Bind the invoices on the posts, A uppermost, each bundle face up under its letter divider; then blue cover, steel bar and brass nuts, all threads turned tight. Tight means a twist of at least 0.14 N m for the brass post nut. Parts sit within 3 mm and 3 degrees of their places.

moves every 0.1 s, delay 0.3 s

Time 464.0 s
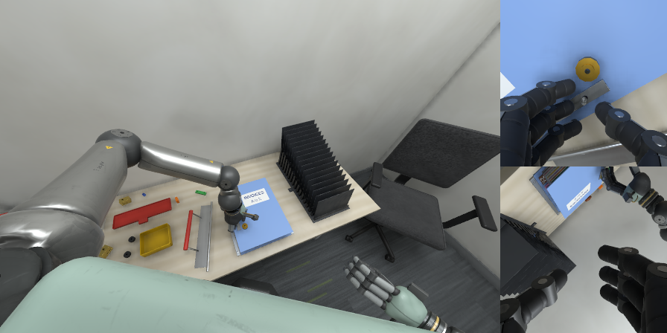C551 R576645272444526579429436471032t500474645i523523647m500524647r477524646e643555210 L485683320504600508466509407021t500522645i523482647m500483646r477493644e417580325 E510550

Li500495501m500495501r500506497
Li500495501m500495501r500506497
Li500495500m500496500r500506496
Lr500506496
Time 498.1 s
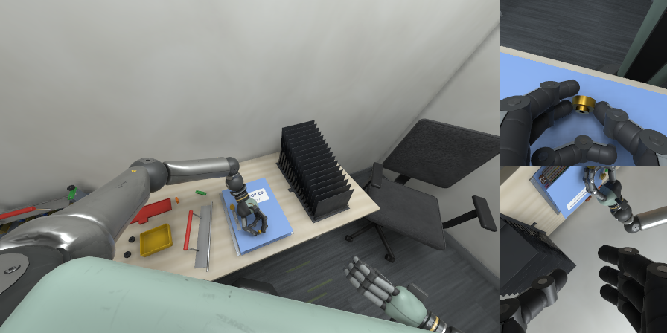C551 R576645272444526579429436471032t500474645i523523647m500524647r477524646e643555210 L508688313544564437417502444017t500518645i523487646m500483646r477523614e427600319 E510550

hold
Lr500500498
hold
Lr500500498
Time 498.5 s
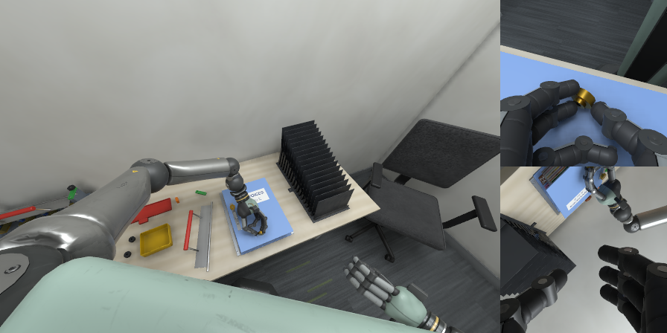C551 R576646272444526579429436471032t500474645i523523647m500524647r477524646e643555210 L508688313544564437417502444012t500516644i523487646m500486645r477523612e427600319 E510550

L499500500r500500498
L498500501
L498500502r500500498
L497500502
Lr500500498
L497501502
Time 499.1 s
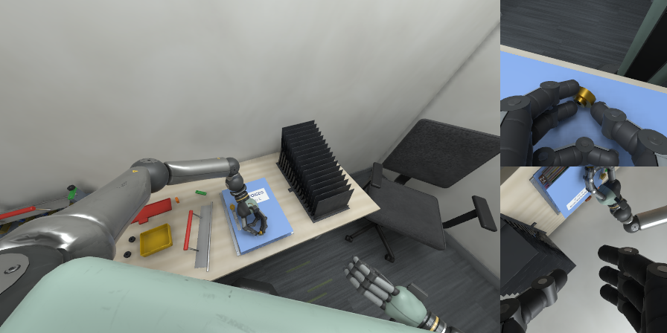C551 R576646272444526579429436471032t500474645i523523647m500524647r477524646e643555210 L508688313544564437417502444012t500516644i523487646m500486645r477523609e427600319 E510550

L497501502r500500498
L497501502
Lr500500498
L498501501
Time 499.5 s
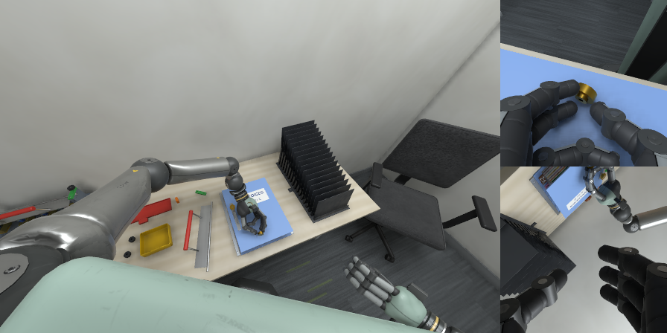C551 R576645272444526579429436471032t500474645i523523647m500524647r477524646e643555210 L507688314544564437417502444012t500516644i523487646m500486645r477523607e428600319 E510550

Lr500500498
hold
Lr500500498
hold
Lr500500498
hold
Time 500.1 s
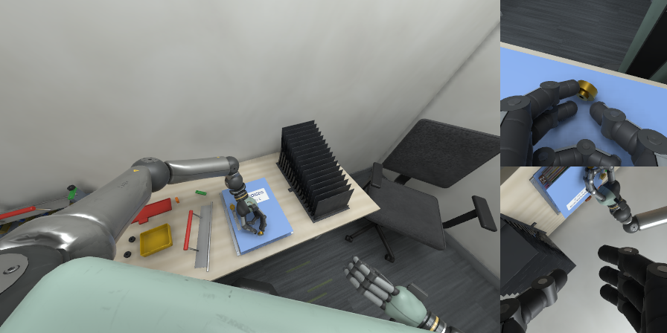C551 R576646272444526579429436471032t500474645i523523647m500524647r477524646e643555210 L507688315544564437417502444012t500516644i523487646m500486645r477523603e428600320 E510550

L498500500
L498498500r500500498
L498495500501501500500
L499490499503502501500
L499488499506503502500r500499499
L500488499509505504500r500499499e497486507
L500489499512507506500r500499499
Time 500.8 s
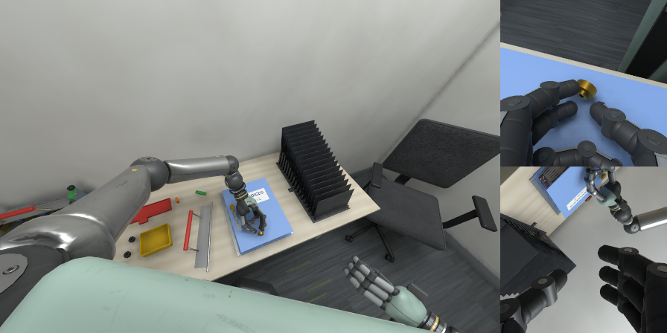C551 R576645272444526579429436471032t500474645i523523647m500524647r477524646e643555209 L507687315543565437416503445012t500515644i523487646m500486645r477523601e427599319 E510550

L501490498514509507500r500500498
L500491497515509507500r500500498
L500493495515509506500
L499495492515509505500
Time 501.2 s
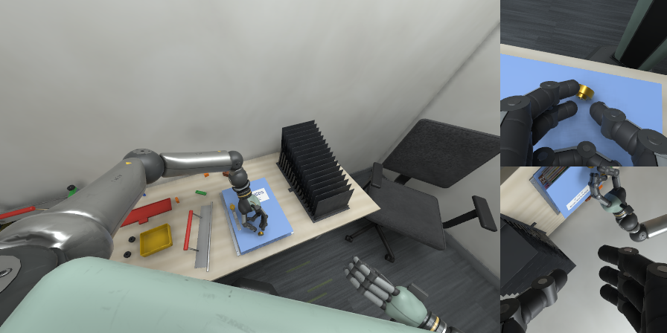C551 R576645272444526579429436471032t500474645i523523647m500524647r477524646e643555210 L507682315533577445412504453011t500515644i523487646m500486645r477522599e425594322 E510550

L499497489515509504500
L499497488515509503500
L499498488515510503500
L499498488515510503500
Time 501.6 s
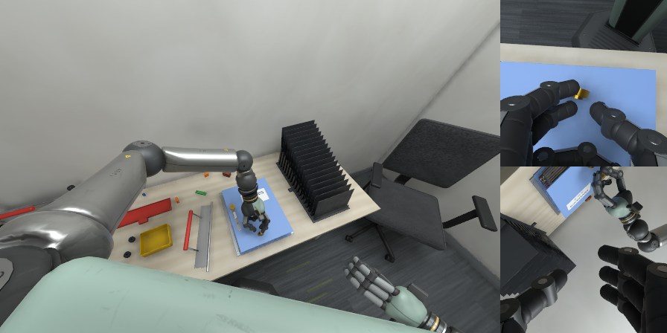C551 R576645272444526579429436471032t500474645i523523647m500524647r477524646e643555210 L507680312519590461406505467011t500515644i523487646m500486645r477522598e427589324 E510550

L499498488515509503500
L499498488515509503500e519491505
L499499489514508503500e524485507
L498502491511506503500e522489505
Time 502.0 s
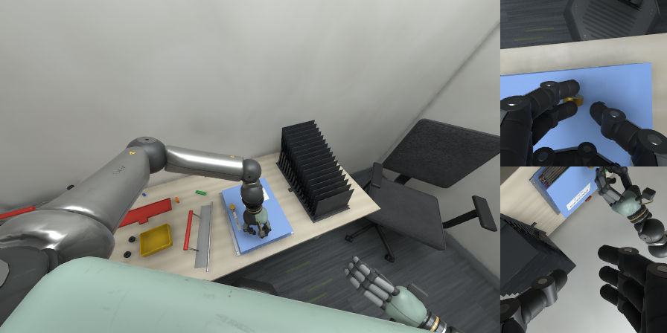C551 R576645272444526579429436471032t500474645i523523647m500524647r477524646e643555210 L507680308510598481402507482011t500515644i523487646m500486645r477522598e430587326 E510550

L498506494507504502500e514499501
L499509497503502500500e507503499
L498511499501501500500e503504499
L498510499e501507498
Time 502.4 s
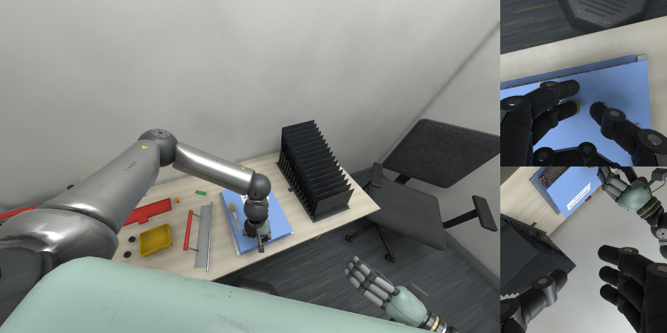C551 R576645272444526579429436471032t500474645i523523647m500524647r477524646e643555210 L506680304504600499400504494011t500515644i523487646m500486645r477522598e439582328 E510550

L499507499e501506498
L499504499
hold
hold
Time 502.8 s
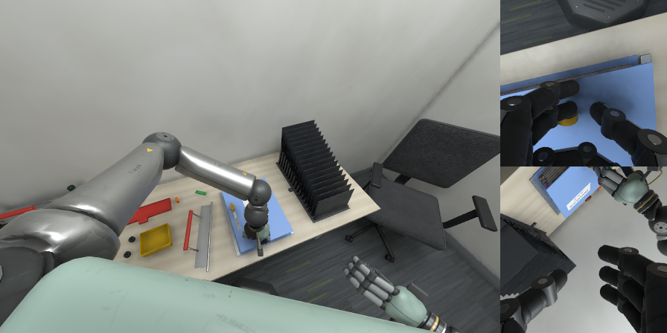C551 R576645272444526579429436471032t500474645i523523647m500524647r477524646e643555210 L506685304504600500400504496011t500515644i523487646m500486645r477522598e441584327 E510550

hold
L499499502
L499499504
L499499505
L499500505
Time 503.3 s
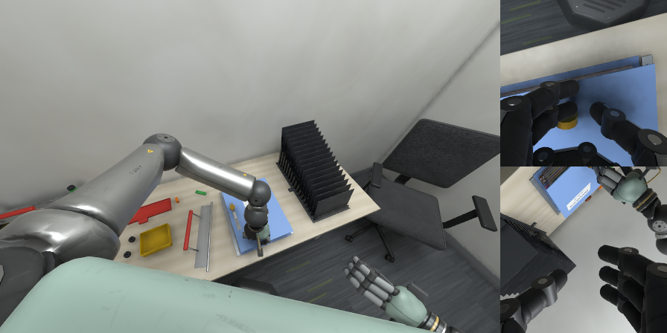C551 R576645272444526579429436471032t500474645i523523647m500524647r477524646e643555210 L506686304504600500400504496011t500515644i523487646m500486645r477522598e440585327 E510550

L499500505
L499499505
L498498504
L498496502
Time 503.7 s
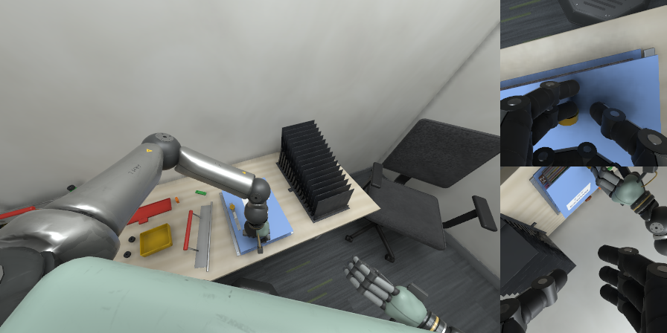C551 R576645272444526579429436471032t500474645i523523647m500524647r477524646e643555210 L506686306504600500400504496011t500515644i523487646m500486645r477522598e440585327 E510550

L499493501
L499490501
L499490501
L499491501
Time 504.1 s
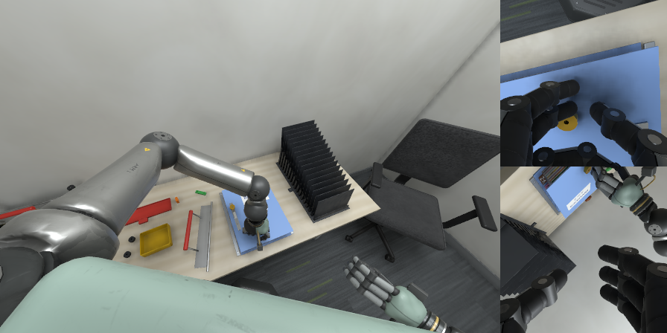C551 R576645272444526579429436471032t500474645i523523647m500524647r477524646e643555210 L506685308504600500400504496011t500515644i523487646m500486645r477522598e439584327 E510550

L499494500
hold
hold
hold
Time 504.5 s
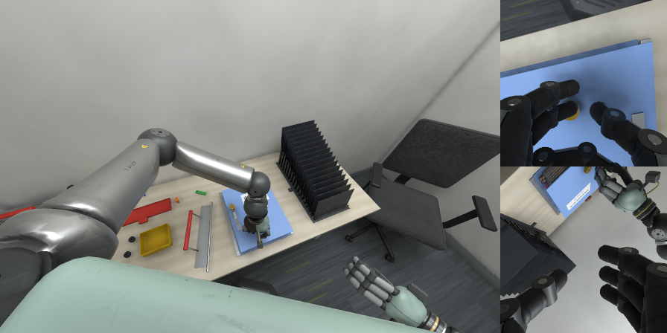C551 R576645272444526579429436471032t500474645i523523647m500524647r477524646e643555210 L506681309504600500400504496011t500515644i523487646m500486645r477522598e439582328 E510550

L500500500500498500500t500506500i500494500m500494501r500474541
L500499500500496500500t500509501i500490501m500491502r500457549
L501498501500492500500t500512501i500488501m500488501r500454539
L502498502500489501500i500491500r500474512
L502497502500488501500t500506500r500485503e507497501
